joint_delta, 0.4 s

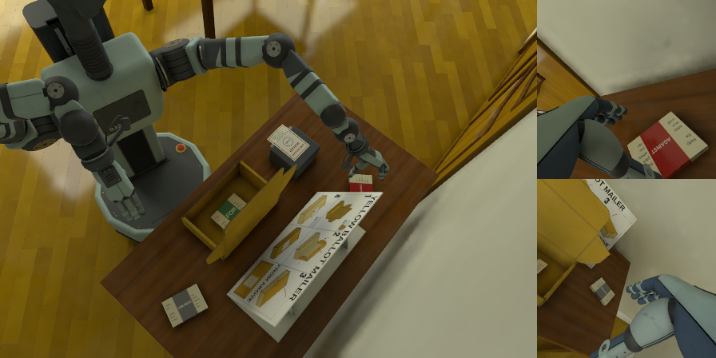R joints 162 25 72 113 75 -28 -4, 404 -90 303, 0 0 -100, 100 0 0, 81, tips 13 -10 103, 18 89 104, 3 90 105, -11 90 102. L joints 126 47 29 64 43 -3 -11, 623 528 79, 23 -13 -96, -59 -81 -3, 81, tips 12 10 103, 18 -87 105, 3 -89 105, -11 -91 102. Torso joints 584. Base. Camera 817 -60 1184, -29 27 -92, 56 83 7

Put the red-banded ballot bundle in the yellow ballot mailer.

L436510498503440535513500t500500500i500498499m500500500 B500500500
